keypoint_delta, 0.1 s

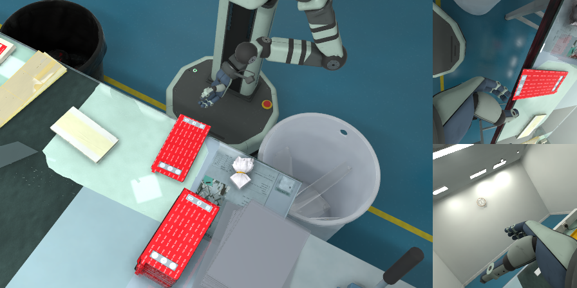R -248 713 852, 26 6 -96, -96 -9 -26, 81, tips 13 -10 103, 18 89 104, 3 90 105, -11 90 102. L 54 1336 843, -78 0 -63, 0 -100 -1, 26, tips 12 -20 104, 20 -59 105, 5 -59 105, -8 -34 56. Camera 1389, 6 89 46, 100 -7 0

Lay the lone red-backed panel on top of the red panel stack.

R500500500500500500500500500 L500505499500495500500504500t500500500i500500500m500500500r500500500
